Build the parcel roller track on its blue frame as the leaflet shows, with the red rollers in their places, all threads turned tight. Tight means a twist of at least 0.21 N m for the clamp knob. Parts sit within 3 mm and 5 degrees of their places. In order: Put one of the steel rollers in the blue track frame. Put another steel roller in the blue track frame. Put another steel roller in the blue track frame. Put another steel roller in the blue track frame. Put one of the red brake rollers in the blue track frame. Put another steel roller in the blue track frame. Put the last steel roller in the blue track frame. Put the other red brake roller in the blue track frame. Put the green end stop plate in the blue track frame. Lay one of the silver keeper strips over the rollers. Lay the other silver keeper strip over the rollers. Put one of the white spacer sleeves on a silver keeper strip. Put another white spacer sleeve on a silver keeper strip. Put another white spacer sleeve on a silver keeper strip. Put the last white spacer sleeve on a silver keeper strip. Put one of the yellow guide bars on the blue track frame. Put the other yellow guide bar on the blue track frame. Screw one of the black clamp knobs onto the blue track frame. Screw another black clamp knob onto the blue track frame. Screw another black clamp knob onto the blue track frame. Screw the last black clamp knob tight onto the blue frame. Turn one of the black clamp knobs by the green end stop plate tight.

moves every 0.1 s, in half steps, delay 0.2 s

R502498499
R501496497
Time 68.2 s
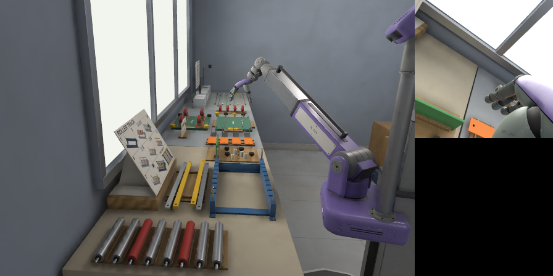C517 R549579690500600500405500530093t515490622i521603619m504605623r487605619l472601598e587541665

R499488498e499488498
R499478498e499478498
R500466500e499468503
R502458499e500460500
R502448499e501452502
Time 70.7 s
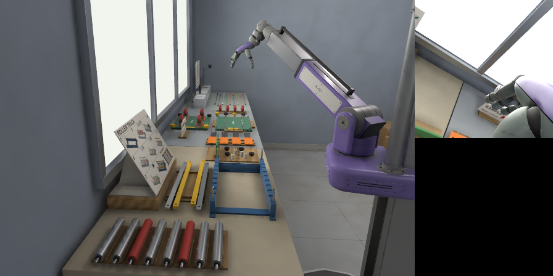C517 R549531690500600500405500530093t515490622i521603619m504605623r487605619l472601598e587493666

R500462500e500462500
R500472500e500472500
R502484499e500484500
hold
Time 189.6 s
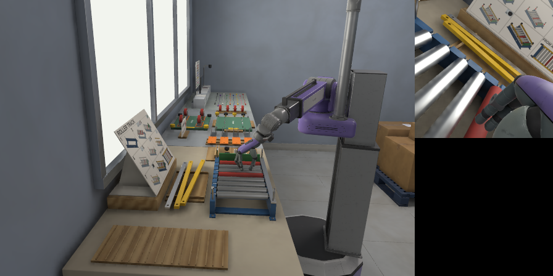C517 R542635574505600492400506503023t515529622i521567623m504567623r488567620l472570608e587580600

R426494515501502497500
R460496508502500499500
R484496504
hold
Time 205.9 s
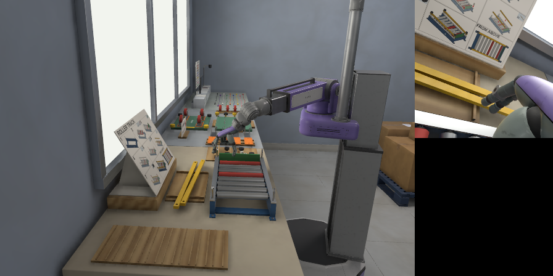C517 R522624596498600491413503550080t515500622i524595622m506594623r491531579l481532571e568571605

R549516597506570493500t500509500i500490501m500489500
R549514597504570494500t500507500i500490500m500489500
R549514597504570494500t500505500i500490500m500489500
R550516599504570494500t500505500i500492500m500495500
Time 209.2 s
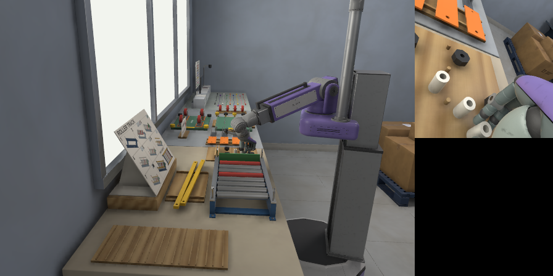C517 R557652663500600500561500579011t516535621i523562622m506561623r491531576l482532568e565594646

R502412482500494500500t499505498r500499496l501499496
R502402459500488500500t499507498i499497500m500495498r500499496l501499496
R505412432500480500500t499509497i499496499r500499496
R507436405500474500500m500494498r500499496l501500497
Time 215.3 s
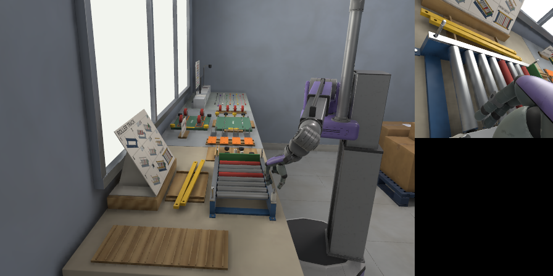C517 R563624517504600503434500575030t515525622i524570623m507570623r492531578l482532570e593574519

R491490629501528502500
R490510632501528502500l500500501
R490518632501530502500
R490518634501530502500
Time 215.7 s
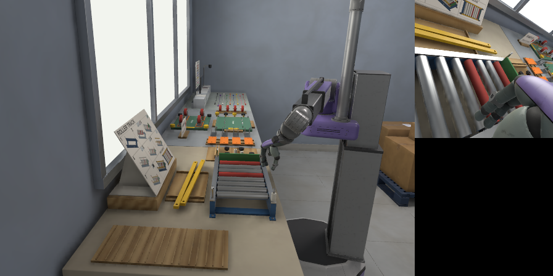C517 R562617540503600502449499586030t515525622i524570623m507570623r491531578l482532570e590565537

R491518636503530501500
R490518634502530499500
R490518634500530500500
R491518636501530502500
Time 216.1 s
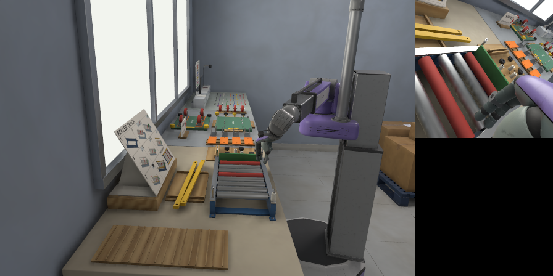C517 R560621566502600502467499594030t515525622i524570623m507570623r491531578l482532570e586568559

R491516636501528502500
R490516634503530501500
R491518636503530501500
R490518634503530501500
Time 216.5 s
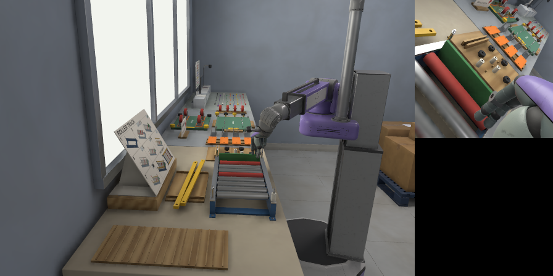C517 R558624593502600500486500599030t515525622i524570623m507570623r491531578l482532570e582571582

R491518636501530502500
R490518634501530502500
R490518634501530502500
R490518634501530502500
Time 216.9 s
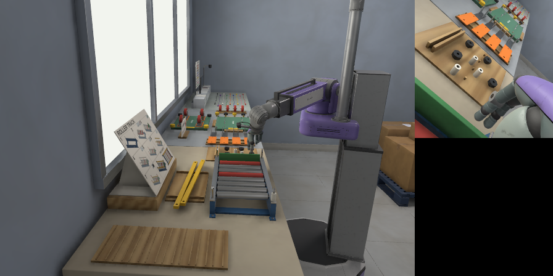C517 R556628619501600500508500600030t515525622i524570623m507570623r491531578l482532570e577574605

R490516634503528501500
R491518636503528501500
R490518632500530500500
R492522622500528500500
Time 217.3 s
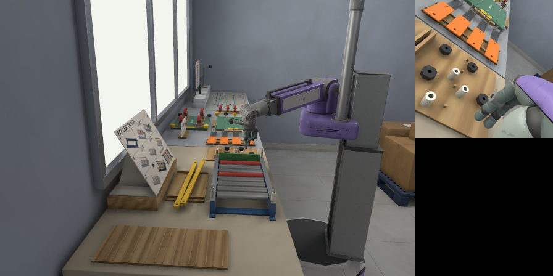C517 R554631646500600500527500596030t515525622i524570623m507570623r491531578l482532570e573577628

R494528603501522502500
R497536572503514501500
R497542537503508501500
R499538515
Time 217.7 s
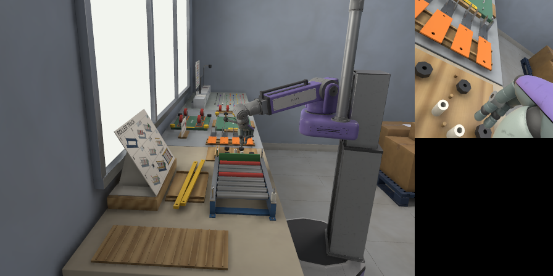C517 R553636668500600498544501590030t515525622i524570623m507570623r491531578l482532570e568580648

hold
hold
R501498502
R501500502
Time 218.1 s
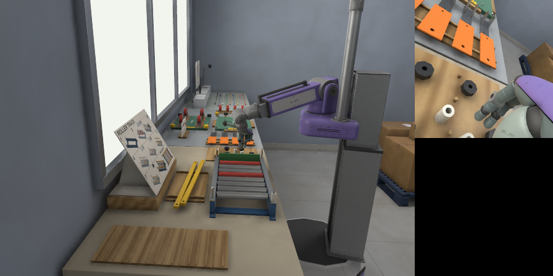C517 R553642671500600500546500589030t515525622i524570623m507570623r491531578l482532570e567586652

hold
hold
R503520501
R502540499t500502500i500497500m500498500
R502546499t500505500i500494500m500494500
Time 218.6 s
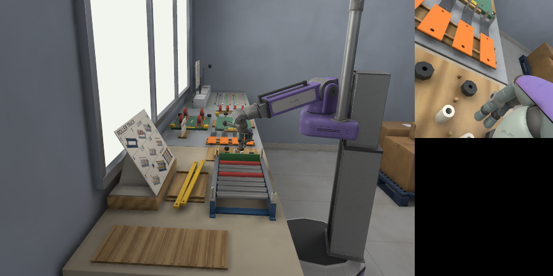C517 R553643672500600500546500589030t515525622i524570623m507570623r491531578l482532570e567586652

R500538500t500509500i500491499m500491500
R501522502t500510500m500494500
R501508502t500505500i500495499m500494500
Rt500504500i500498500m500496500
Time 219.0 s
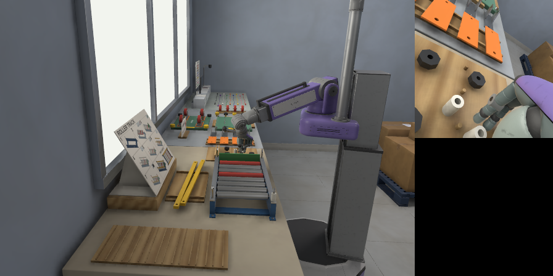C517 R553651671500600500546500589020t515530622i524564623m507565623r491531578l482532570e567593651

Rt500501499i500502500m500498499
Rt501506497i499501500m499497498r500500498l501500499
Rt501509496i499499499m499496497r500499496l501499496
Rt500505499i499500500m500497499l502499496
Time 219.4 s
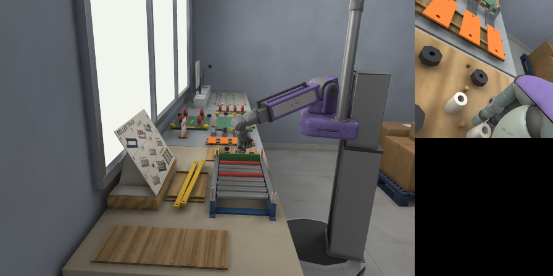C517 R553652671500600500546500589012t515534623i524561623m507561624r491531578l482532570e566593651

R503488501t500504499i500498500m500497499r500499496l501499496
R503466501500498500500t500505499m500496499r500499496l501499496
R498454494500482500500t500505498i500497499r500499496l501499496
R489458483500458500500t500507498i499496499m500494498r500499496l501500496
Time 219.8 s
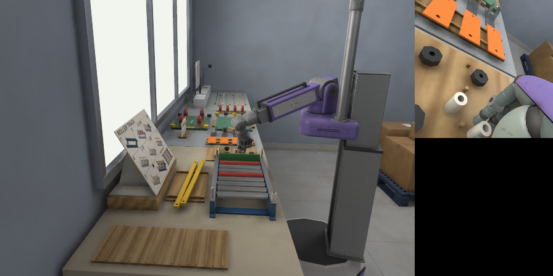C517 R553651671500600500546500589011t516536622i523563623m506561623r492530575l483531566e567593651

R475468469500440500500t500508497i499496499m500494498r500499496l501500497
R459478458500430500500t500510497i499495499m500493498r500499496l501500497
R448484451500426500500t500511496r500499496l500500497
R442486447501424502500r500499496
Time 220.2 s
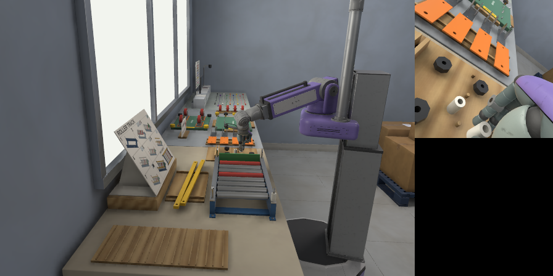C517 R550643668500600500523500597010t515536622i523561622m506560623r492529570l484530561e571586648

R441486445499426503500m499493497r500500496
R441486445498426501500l500501499
R444486448498426501500
R447486449499426503500
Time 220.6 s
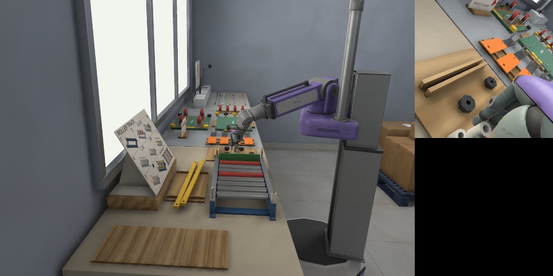C517 R539640657501600500471500596009t515536622i523561623m506560623r492528566l483530558e573584641

R448484453499426503500r500501497
R450484459499426503500
R455486466496426501500
R460486472496426501500
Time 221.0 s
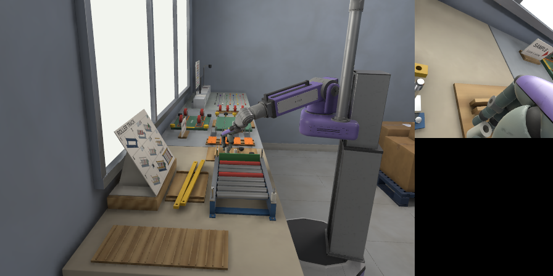C517 R528638647501600501428500569009t515536621i523561623m506560623r492529565l483531557e572582640

R465484481496424501500
R472484489499424503500
R484484497499426503500
R493484503496426501500
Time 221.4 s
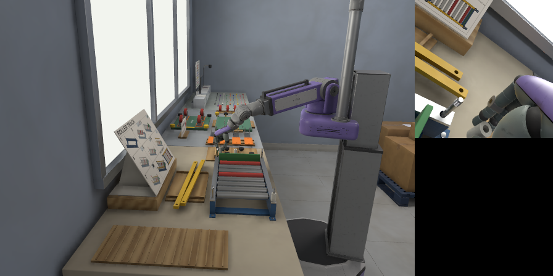C517 R519635641501600501403501524009t515536621i523561623m506560623r492529564l483531556e570579645

R502484506496428501500
R513486506498426501500t499510497
R526486505498426501500
R536484504497426499500
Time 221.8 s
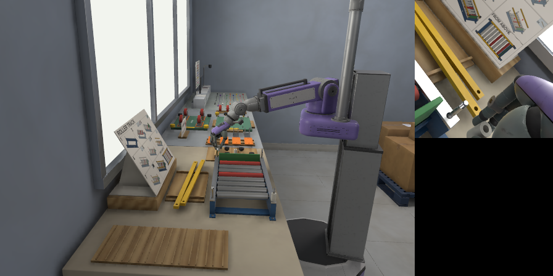C517 R517632640500600501404501473009t515536621i523561623m506560623r492529564l483531556e567577656

R544484498497426499500
R553484493497426499500
R560486490497426499500
R565486486499426496500
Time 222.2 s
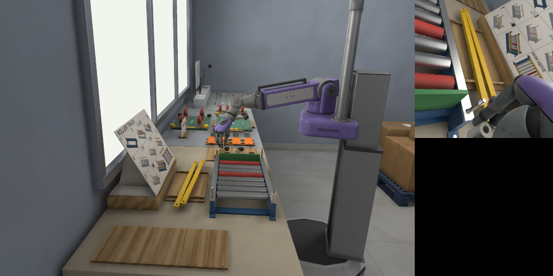C517 R524629640499600502429501429009t514536622i523561622m506560623r492529564l483531556e566575665

R569484485499424496500
R572484482499426496500
R574484481499426496500
R575486478499426496500
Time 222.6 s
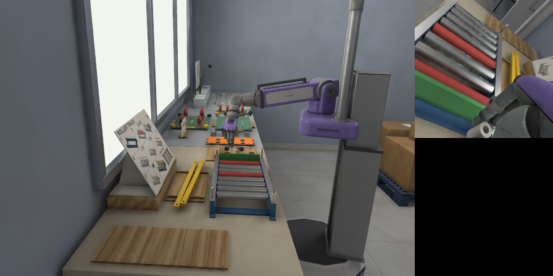C517 R536627637499600501474501404009t514536622i523561622m506560623r492529564l483531556e565573667

R573486479499426498500
R574484481499424498500
R572484482499424496500
R568484483500426496500
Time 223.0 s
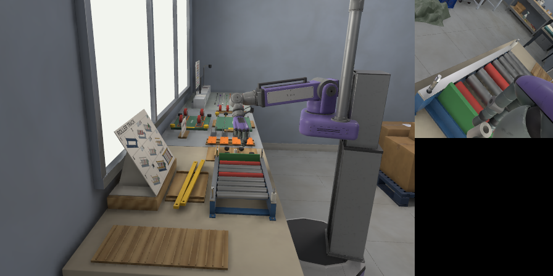C517 R551624633498600501525501403009t514536622i523561622m506560623r492529564l483531556e566571662

R565486484500426496500
R562486488501426497500
R552486489499430498500
R538486488499434498500
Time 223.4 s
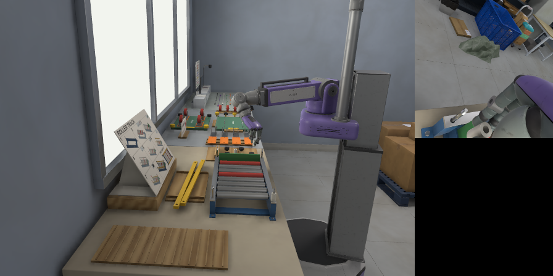C517 R564621629499600501570501428009t514536622i523561622m506560623r492529564l483531556e567568652

R522496490500450496500
R510514492501472497500
R504522499501488497500
Rt501508497
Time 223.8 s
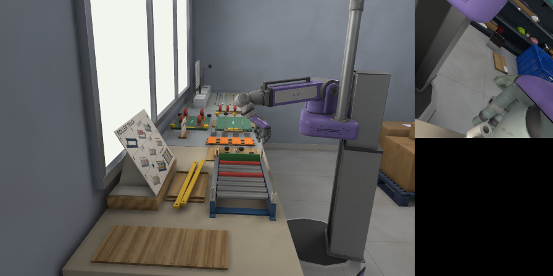C517 R572619626499600500594501465009t514536622i523561622m506560623r492529564l483531556e569567642

Rt501506498i500497500m500495498
hold
Rl501500501
R501502502r499500499
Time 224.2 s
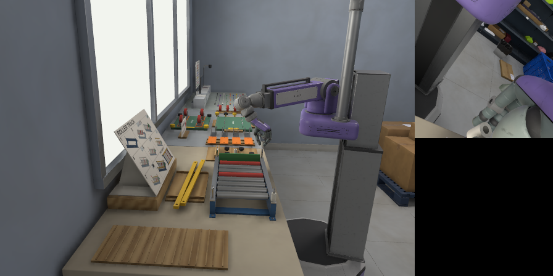C517 R572622626500600501595500470010t514536622i523561622m506560623r492529564l483531556e568570640

R501510502497500499500
R501520502495500498500
R499520503
R499516503
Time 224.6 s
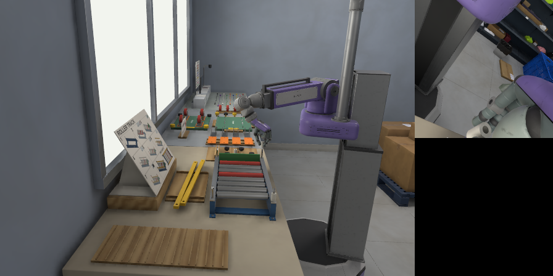C517 R572623626500600500595500470010t515535622i524560622m506560623r492529564l483531556e568570640

R501508502
hold
hold
R501512502
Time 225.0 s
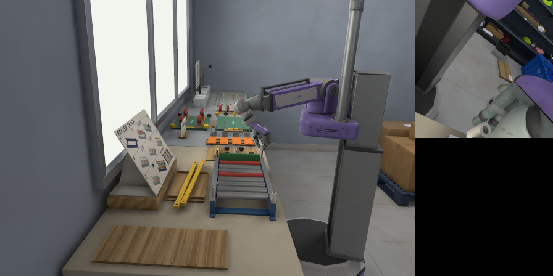C517 R572627626501600498595498470010t515535622i524560622m506560623r492529564l483531556e567574641

R501528502
R501540502
R503542501t500505498i499498499m500496498r500500499
R503534501t500502500i500499500m500499500r500500499l500500501
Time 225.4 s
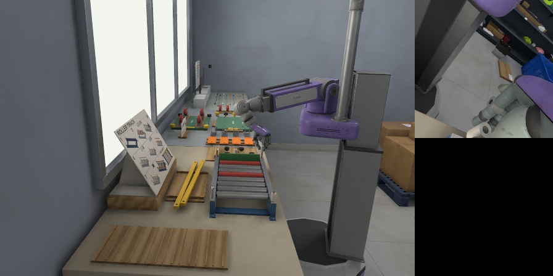C517 R572629626501600498595498470010t515535622i524560622m506560623r492529564l483531556e567576641

R501524502t500499500i500501500m500501500r499500500l500500499
R500512500r499500500l501500500
Rm500501500r500500499l501500500
Rt500499500i500501500m500501500r501500500
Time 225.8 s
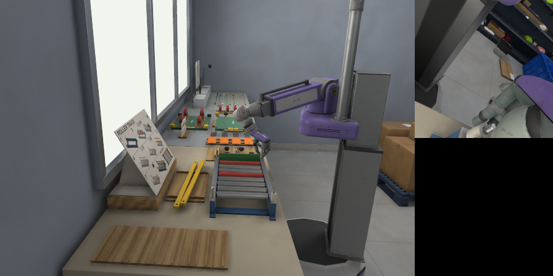C517 R572637626501600498595499470011t514534622i524561623m506560623r492529564l482531556e567582641

R501498502t500497500i500504501m500503500
Rt500493499i500508500m500508499r500500503l500500502
Rt500492499i500509500m500509499l500500508
Rt501494500i500505500m500506500r499501509l500499508
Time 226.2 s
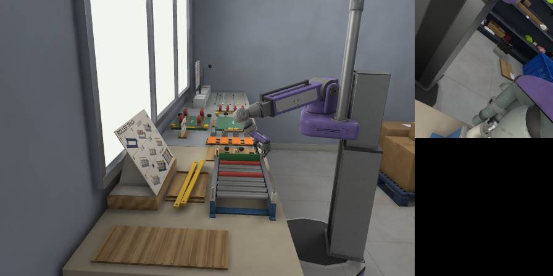C517 R572637626501600498595499470015t514533622i524563623m506562623r492529564l483531556e567582640

Rl500500506
R501494502l500500505
R501474502r500501503l500500504
R500450504500502500500r500501503l500500504
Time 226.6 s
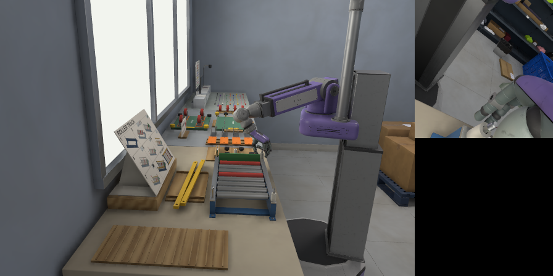C517 R572637626501600498595499470030t515525622i524570623m506570623r492529572l482530564e567582640

R495422515500510500500r500501503l500501502
R486418531500522500500l500501502
R471456560502544499500l500501502
R458502586502562499500l500501503
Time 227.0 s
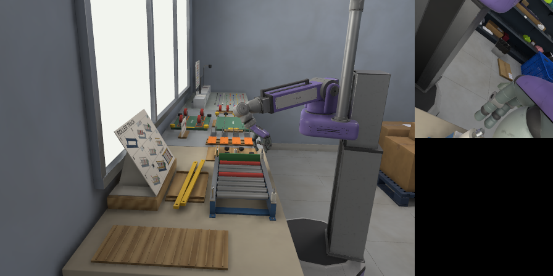C517 R572628627501600498595499468031t515525622i524570623m506570623r492531577l482531568e567575642

R448530601502572499500l500501502
R447534603503574501500
R447536605503576501500
R447534605503576501500
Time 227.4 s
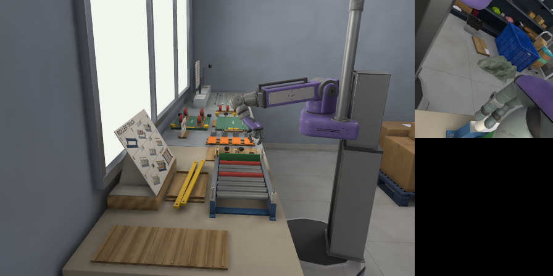C517 R564625642501600499576498435031t515525622i524570623m506570623r492531578l482532570e565572662

R449534604503576501500
R449534602503576503500
R453532597503572503500
R458532588501564502500
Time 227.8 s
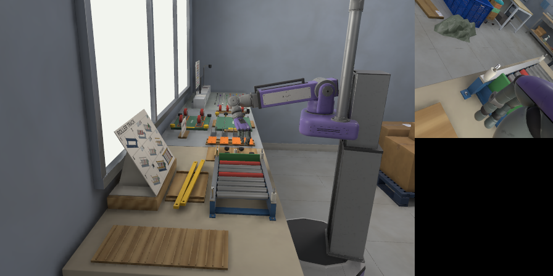C517 R553633662501600499532499405031t515525622i524570623m506570623r492531578l482532570e565578686

R473534559501542502500
R486536531503522501500
R495522510
hold
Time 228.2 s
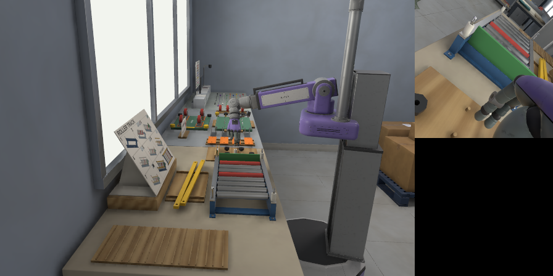C517 R545640679501600499490499400031t515525622i524570623m506570623r492531578l482532570e567584701

R501500502501500502500
hold
hold
hold
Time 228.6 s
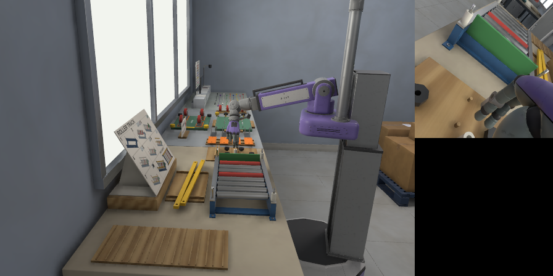C517 R544643680500600500487500401031t515525622i524570623m506570623r492531578l482532570e568586702

R502518499
R502538499t500502500i500496500m501498500
R502546499t500506500i500493500m501494500
R500538500t500509500i500492500m500491500
R500522500t500510500i500493499m500494500
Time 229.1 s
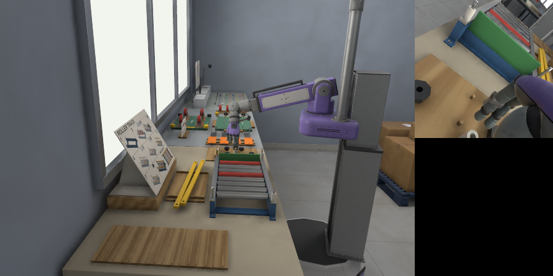C517 R544646680500600500487500401030t515525622i524569623m506570623r492531578l482532570e567589702

R503508501t500504500i500494499m500494500
R503500501t500504500m500496500
Rt500502499i500499500m500498499
Rt501508497i499498500m500497498r500499497l501500498
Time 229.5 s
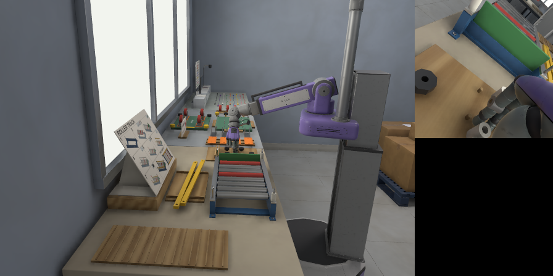C517 R544652680500600500487500401012t515534622i524561623m506562623r492531578l482532570e567594702

Rt501512495i499496499m499495497r500499496l502499496
Rr500499496
R499488498t501511496i499493498m500493498r500499496l502500496
R495470491500502500500r500499496l502500496
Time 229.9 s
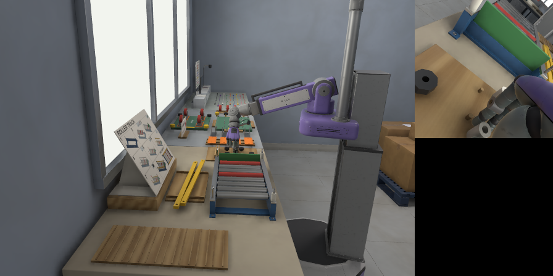C517 R544652680500600500487500401010t515535622i524560622m506561623r492531576l482532568e567594702

R482456470501510502500r500499496l501499496
R467448440500520500500r500499496l501499496
R454444417500526500500r500499496l500499496
R447442404500528500500r500499496
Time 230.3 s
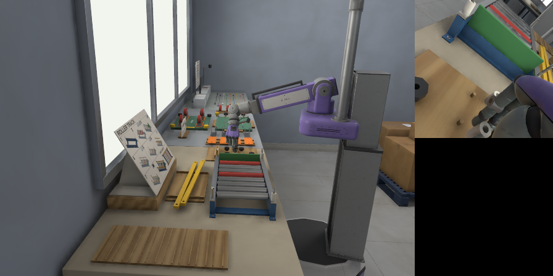C517 R543647677500600501485500401009t515536621i524560622m507560623r492529572l484531563e567589699

R445440403498530501500m499494497r500499496l500500498
R445440403499530503500
R445440405499530503500r500500497l501501499
R445440403499530503500
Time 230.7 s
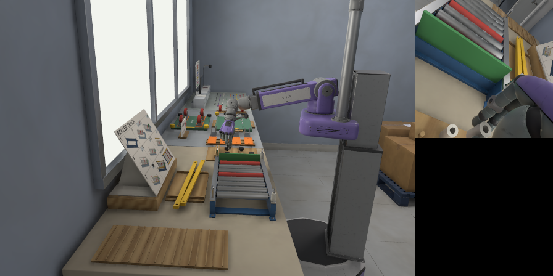C517 R532636659501600501466501406009t515536621i524560622m507560623r492528568l483530559e562580684

R447442409498530501500
R451448416498526501500r500500497
R463466435499520503500
R480496463499512503500
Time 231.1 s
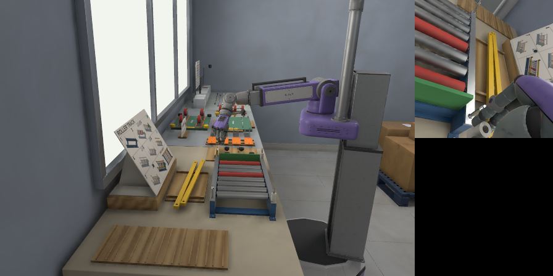C517 R521624640501600502448502415009t515536621i524560622m506559623r492528566l484531557e557571667

R495514487
R499512498498502501500
hold
hold
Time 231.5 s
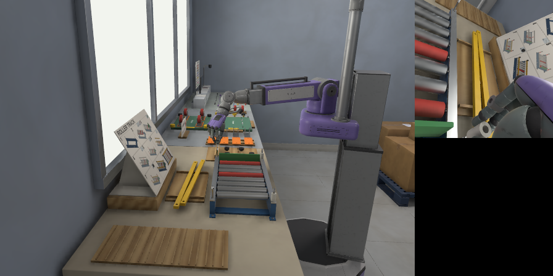C517 R516622631501600501440501420009t515536621i524560622m506559623r492528565l484531557e554569659

hold
R501510504497500503500
R504520505495500504500
R504522505
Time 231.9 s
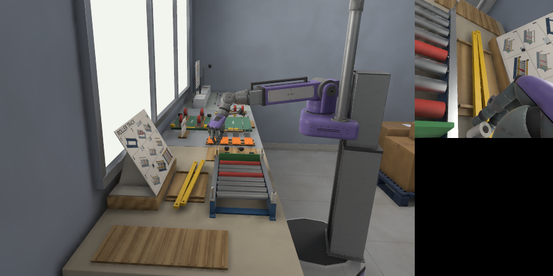C517 R515622630500600501439501420009t515536621i524560622m506559623r492528565l484531557e554569659

R501516502498500501500
hold
R503502501
hold
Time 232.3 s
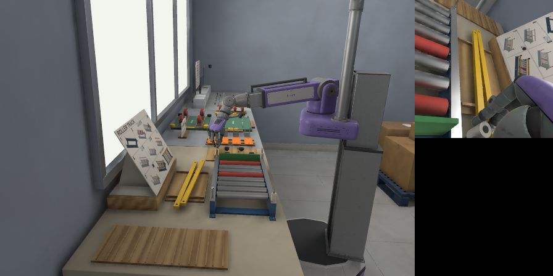C517 R515627631499600499439498421009t515536621i524560622m506559623r492528565l484531557e555573660

hold
hold
R501512502
R501526502
R501538502
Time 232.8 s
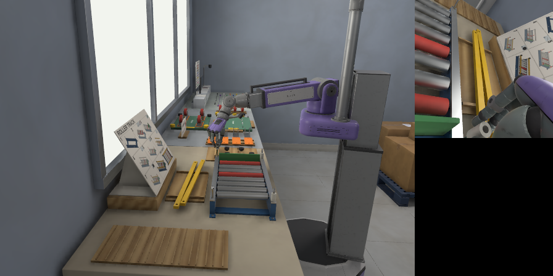C517 R516627631499600499439498421009t515536621i524560622m506559623r492528565l484531557e555574660

R503540501t501508497i499495499m500496498l500501500
R503536501t500503499i500498499m500499499r500500499l500501500
R503524501t500499500i500501500m500501500r500500501l500500501
R501512502r500500501l500499501
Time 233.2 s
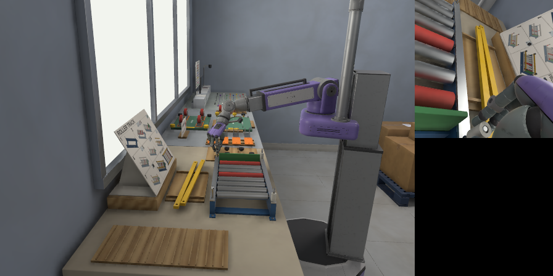C517 R516634631499600498439498421009t515536621i524560622m506560623r492528565l484531557e555580660

Rt500499500i500501500
Rt500499500i500501500m500501500r500500499
Rt500497500i500503500m500503500
Rt500492500i500508500m500509500r500500503l500500502
